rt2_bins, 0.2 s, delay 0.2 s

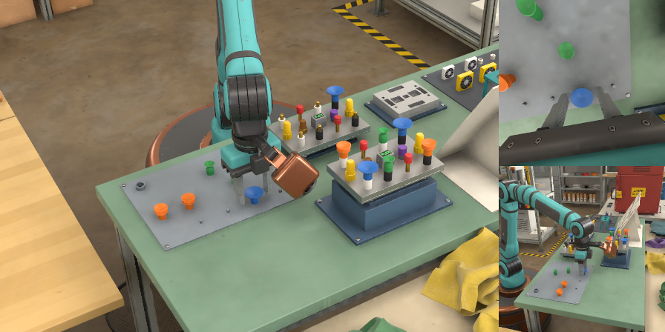R 779 -25 24, 0 0 -100, -38 93 0, 52. Camera 2078 -114 1068, -80 5 -60, 11 99 -6

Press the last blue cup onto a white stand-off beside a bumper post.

0 128 128 130 128 128 128 195
